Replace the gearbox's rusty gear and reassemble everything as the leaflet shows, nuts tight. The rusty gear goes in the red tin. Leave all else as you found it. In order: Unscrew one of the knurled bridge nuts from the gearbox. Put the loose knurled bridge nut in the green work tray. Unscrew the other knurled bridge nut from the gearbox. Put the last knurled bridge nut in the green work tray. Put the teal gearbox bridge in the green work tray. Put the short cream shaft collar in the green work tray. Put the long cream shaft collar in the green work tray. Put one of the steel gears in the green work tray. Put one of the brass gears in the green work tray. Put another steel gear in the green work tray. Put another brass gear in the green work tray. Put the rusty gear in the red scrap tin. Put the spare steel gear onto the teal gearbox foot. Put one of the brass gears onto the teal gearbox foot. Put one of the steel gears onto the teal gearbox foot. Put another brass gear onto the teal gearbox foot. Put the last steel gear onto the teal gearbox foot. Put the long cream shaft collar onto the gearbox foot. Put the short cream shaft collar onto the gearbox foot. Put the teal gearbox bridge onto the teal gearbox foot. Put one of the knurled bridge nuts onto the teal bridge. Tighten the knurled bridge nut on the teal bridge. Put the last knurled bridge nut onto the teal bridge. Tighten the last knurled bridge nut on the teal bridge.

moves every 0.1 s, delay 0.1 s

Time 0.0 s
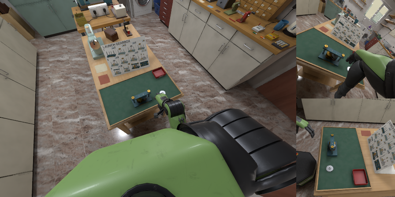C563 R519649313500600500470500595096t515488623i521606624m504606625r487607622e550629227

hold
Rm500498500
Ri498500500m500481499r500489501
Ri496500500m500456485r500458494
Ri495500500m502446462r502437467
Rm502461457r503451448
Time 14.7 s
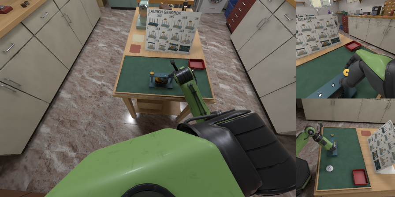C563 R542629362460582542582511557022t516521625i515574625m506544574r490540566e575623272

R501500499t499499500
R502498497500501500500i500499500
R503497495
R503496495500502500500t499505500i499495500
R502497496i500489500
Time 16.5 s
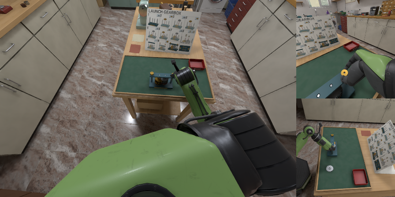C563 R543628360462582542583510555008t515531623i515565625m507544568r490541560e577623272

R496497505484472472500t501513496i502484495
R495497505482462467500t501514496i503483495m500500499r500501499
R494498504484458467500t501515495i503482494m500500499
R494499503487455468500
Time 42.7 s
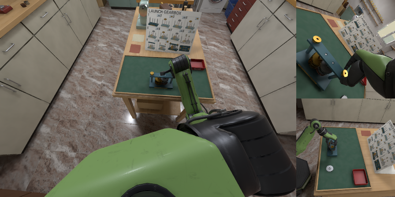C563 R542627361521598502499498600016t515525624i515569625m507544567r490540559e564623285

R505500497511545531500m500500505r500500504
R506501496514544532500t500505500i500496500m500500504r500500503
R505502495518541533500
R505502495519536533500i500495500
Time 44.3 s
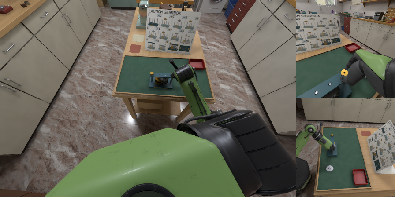C563 R543627361469590531576504565008t516531624i515564625m507544566r490541558e574623277

R495498503486456468500
R495499502489455469500t501514496m500501498r500501499
R494500501491454469500
R494501499494453469500
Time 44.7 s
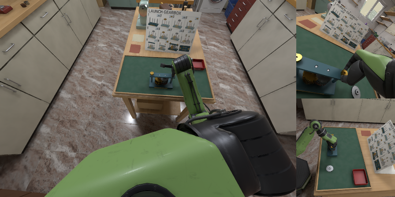C563 R543627361506600503524496597008t516531624i515564625m507544563r490542557e566623285

R494501498497453469500
R495502496500453469500
R496502497501464475500t500508498i501493498
R497501498501482487500t499500500i500501500
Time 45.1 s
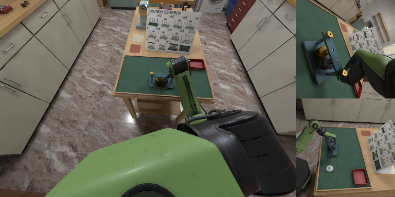C563 R542627361545588516457505590009t516531624i515564625m507545562r490543556e562625282

R500500500499505504500t500499500i500502500
R502499502498528519500t500498500i500503500
R504498504499541528500t500497500i500503500
R504498503502546531500
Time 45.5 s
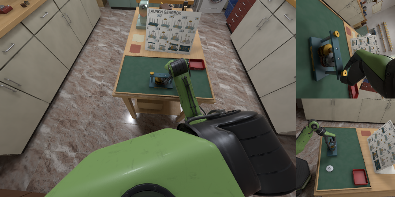C563 R542627361544588515459505591012t516529624i515567625m507545562r490543556e562625282

R505498501505547531500t500497500i500501500m500499502r500499502
R506499500507547530500m500499506r500499505
R506500498510546530500t499498500i500501500m500500507r500498506
R505500497513544531500m500500506r500499506
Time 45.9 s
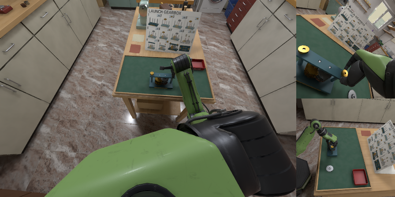C563 R542627361505600502525496597016t516525624i515568625m507544565r490542558e566623285

R504501496516542532500t499505500i500496500m500500507r500499505
R505502495519540535500t500505500i500496500
R504502495516530528500t500505500i500496500
R502501497509514515500t500501500i500499500
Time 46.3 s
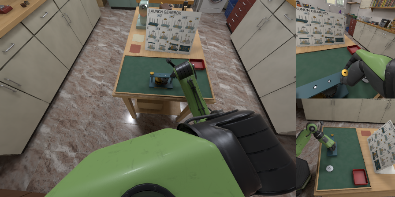C563 R543627361468589532577504564012t515528624i515567625m507544574r490540565e574623276

R499499501498496496500t501506498i501494498m500500498r500500499
R497498505487478478500t501512496i502488496m500500497r500500497
R495497506482466468500t501515495i502485495m500500497
R495497505482460467500i502486496m500500497r500500497
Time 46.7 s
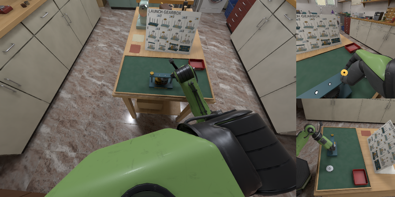C563 R543628361469590531576504565009t515531624i515565625m507544573r490540564e574623276

R495498504485456468500m500500497r500500497
R494499503488454469500m500500497
R494500501492453470500i502486496m500500497r500500497
R494500499495453470500t502514496m500500497
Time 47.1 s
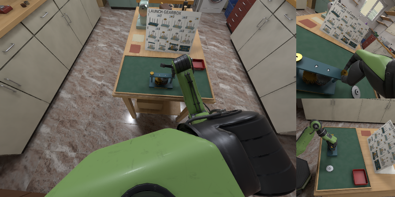C563 R543627361507600502523497597008t515531623i515565625m507544569r490540560e566622285

R495501498497453469500m500500497r500501497
R495502497499453468500
R495502497501464475500t500507498i501493498r500500499
R497501498501482488500t499500500i500501500m500500502r500499502
